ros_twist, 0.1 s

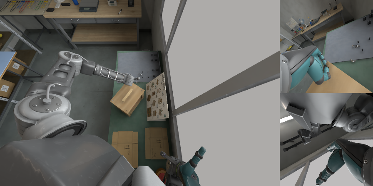R 255 -162 706, 67 20 72, -68 -23 70, 96, tips 15 -12 123, 21 106 124, 4 106 125, -13 107 122. L 423 425 203, -1 -4 -100, -29 -96 4, 2, tips 17 -33 107, 18 -57 109, 7 -45 64, -10 -42 57. Base. Head 45 69. Camera 200 39 1012, 26 26 -93, 71 -71 0

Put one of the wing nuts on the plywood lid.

right_twist: {linear: {x: 0.000, y: 0.000, z: 0.000}, angular: {x: 0.00, y: 0.00, z: 0.00}}
right_gripper: {position: 0.096}
right_thumb: {thumb_x: 0.000, thumb_y: 0.000, thumb_z: 0.000}
right_index: {index_x: 0.000, index_y: 0.000, index_z: 0.000}
right_middle: {middle_x: 0.000, middle_y: 0.000, middle_z: 0.000}
right_ring: {ring_x: 0.000, ring_y: 0.000, ring_z: 0.000}
left_twist: {linear: {x: 0.008, y: 0.005, z: 0.000}, angular: {x: -0.03, y: -0.03, z: -1.97}}
left_gripper: {position: 0.000}
left_thumb: {thumb_x: 0.000, thumb_y: 0.000, thumb_z: 0.000}
left_index: {index_x: 0.000, index_y: 0.000, index_z: 0.000}
left_middle: {middle_x: 0.000, middle_y: 0.000, middle_z: 0.000}
left_ring: {ring_x: 0.000, ring_y: 0.000, ring_z: 0.000}
cmd_vel: {linear: {x: 0.000, y: 0.000}, angular: {z: 0.00}}
head: {pan: 0.00, tilt: 0.00}
